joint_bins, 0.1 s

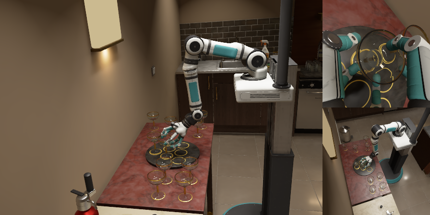R joints -13 66 120 2 -54 108, 571 115 123, 73 15 -67, -1 -97 -23, 87, tips 0 -55 147, 39 -13 145, 32 47 147, -25 34 146, -40 -13 145. Torso joints 981. Camera 247 1717 954, 20 -92 -35, -98 -18 -8

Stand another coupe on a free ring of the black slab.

128 128 128 128 128 128 176 128 125 128 133 126 128 130 130 128 125 132 128 123 126 128 128
